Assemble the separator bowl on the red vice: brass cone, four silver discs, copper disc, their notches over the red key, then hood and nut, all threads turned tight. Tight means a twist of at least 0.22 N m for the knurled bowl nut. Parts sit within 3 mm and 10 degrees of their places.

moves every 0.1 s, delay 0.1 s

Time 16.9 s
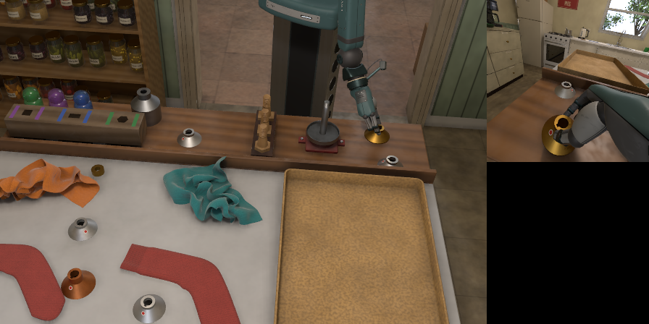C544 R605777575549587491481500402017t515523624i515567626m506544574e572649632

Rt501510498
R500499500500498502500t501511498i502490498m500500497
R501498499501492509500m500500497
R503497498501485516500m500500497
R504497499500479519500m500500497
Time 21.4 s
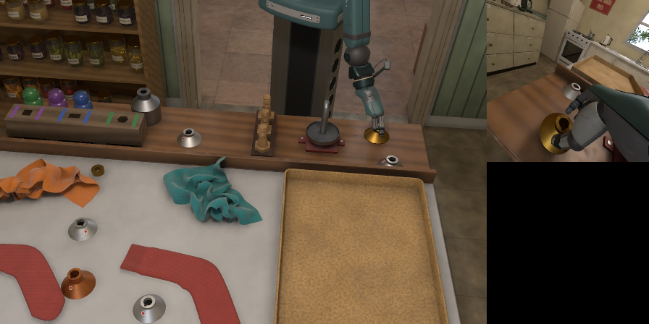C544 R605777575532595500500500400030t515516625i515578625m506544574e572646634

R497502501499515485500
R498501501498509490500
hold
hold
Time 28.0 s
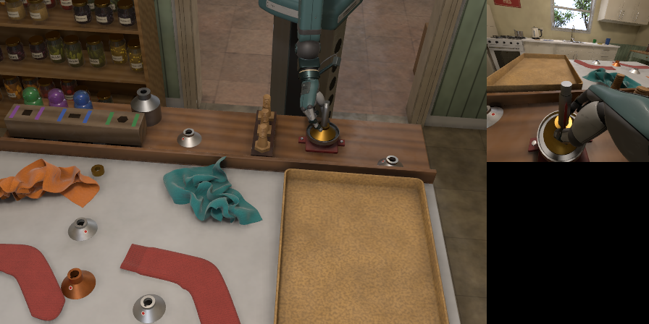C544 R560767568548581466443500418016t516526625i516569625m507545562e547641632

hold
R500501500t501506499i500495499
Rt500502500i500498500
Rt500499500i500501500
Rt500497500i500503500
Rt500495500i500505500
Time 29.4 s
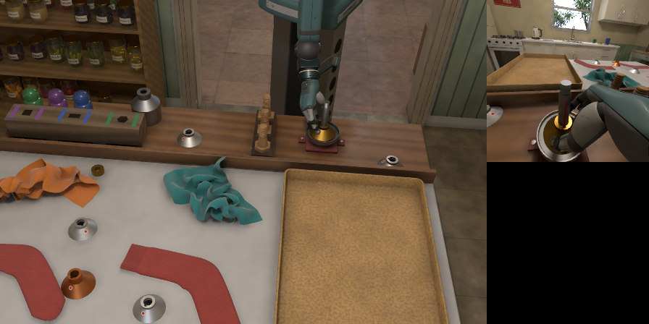C544 R560768568548581467443500418035t515513624i516581625m507544573e547642632

R500484500
R500469500
R500459501
R500456501
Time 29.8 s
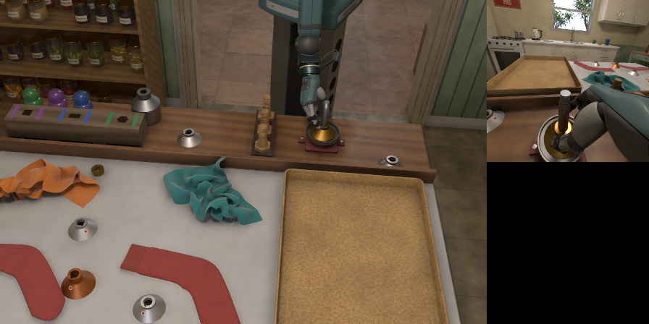C544 R560759568548581467443500418035t515513624i516581625m507544574e547633640

R500455500
R501456499
R507463494502496503500
R514473488504491508500
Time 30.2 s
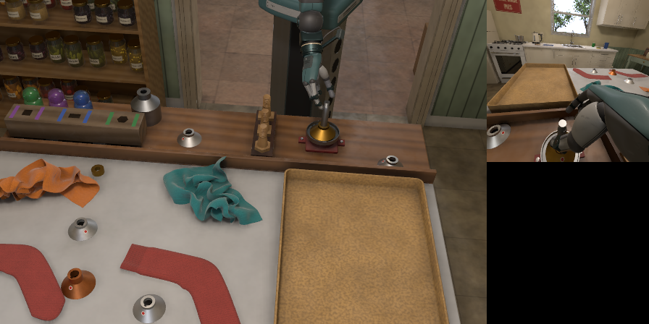C544 R560742568548581467443500418035t515513624i516581625m507544574e546624652

R522492482507485512500
R527510478508480515500
R529518477506478516500
R530519479505477516500
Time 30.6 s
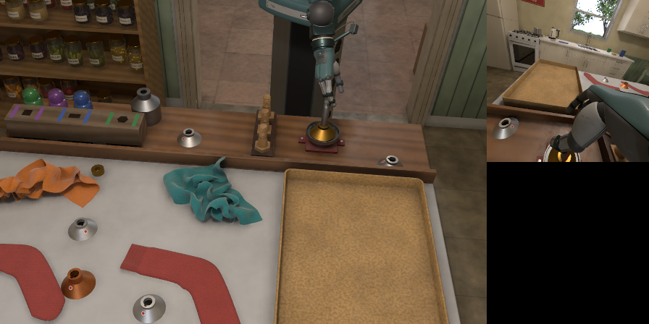C544 R569739560537592486465500406035t515513624i516581625m507544574e550625650

R530518482503477516500
R529517484501476515500
R529517485500476515500
R528517486499476514500
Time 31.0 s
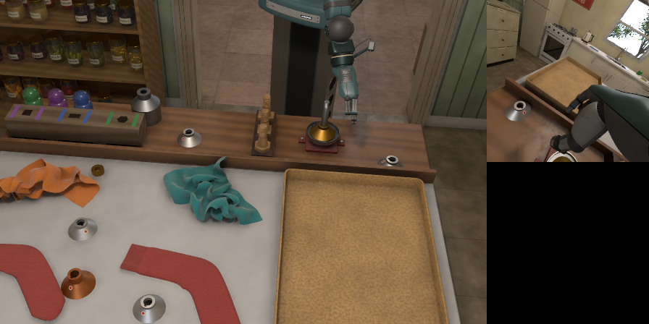C544 R580747553516599500499500400035t515513624i516581625m507544574e557634641

R529516487497476514500
R529516488496476514500
R529517489495476514500
R530517490494476513500
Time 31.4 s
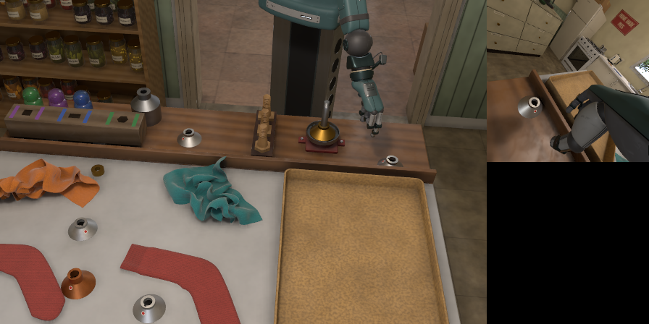C544 R591754547495600498535500406035t515513624i516581625m507544574e563642634

R531517491492476512500
R531518492491476512500
R530522493491478511500
R527526494491481509500
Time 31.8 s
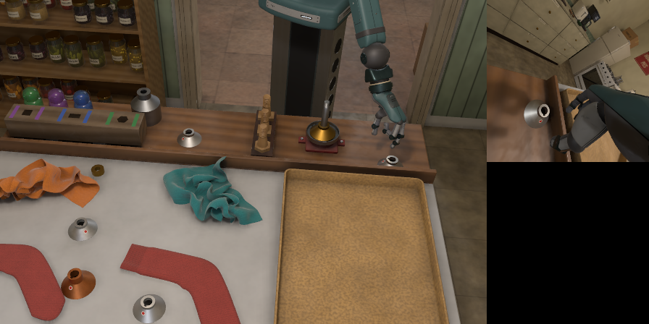C544 R602761543481597485562500422035t515513624i516581625m507544574e569649631

R518527497493488506500
R509524499496494502500
R503514500
hold
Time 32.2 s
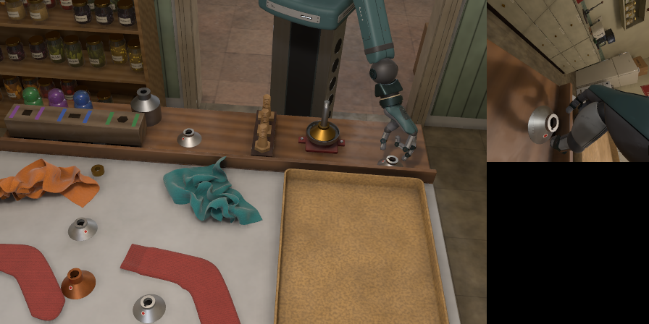C544 R610773540475593471576500435035t515513624i516581625m507544574e574659627

R500500501
hold
R500501500500500500500t500505500i500495500
R500504500500499501500
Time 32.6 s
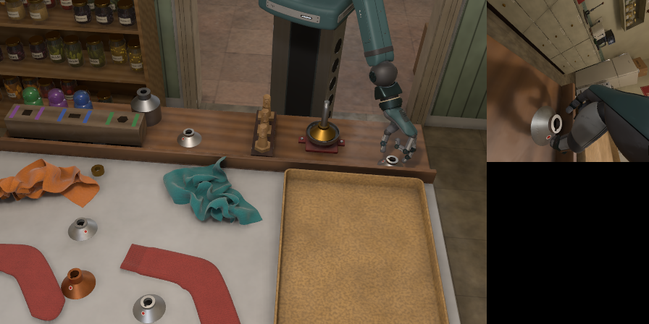C544 R610773540476593471576500435035t515513624i516581625m507544574e574659627

R500508501499498501500i500495500
R500510501498498501500t500504500i500496500
R499510501498498501500t500504500i500496500
R499506501t500504500i500496500
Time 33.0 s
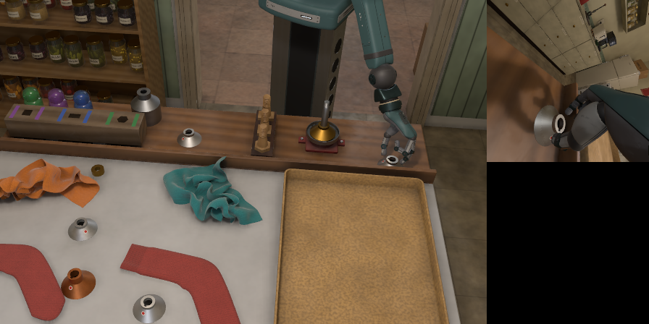C544 R610777540475592469578500437026t515519624i516575625m507544574e575662626

Rt500504500i500496500
R500500500t499504500i499496500
Rt499504500i499496500
Rt500504500i500496500
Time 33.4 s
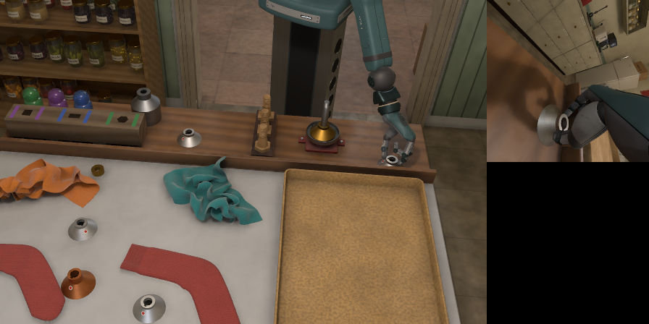C544 R610778540475591468578500438020t515523624i515570625m507544574e575662626

Rt500502500i500498500
Rt501505499i501495499m500500497
hold
Rt501506499i501494499m500500497
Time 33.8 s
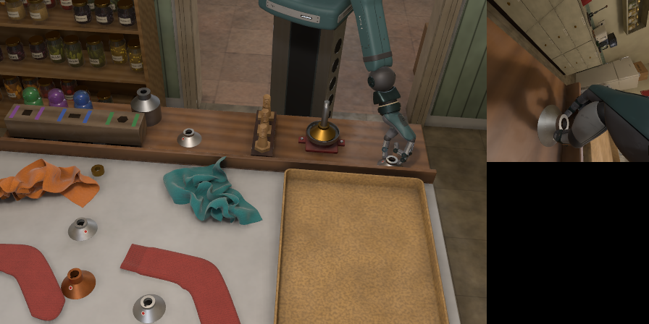C544 R610778540475591468578500438018t515524625i515569626m507544573e575662626

R499500501m500500497
R494500506501501500500m500500497
R490499510502504498500m500500497
R490499508506511494500
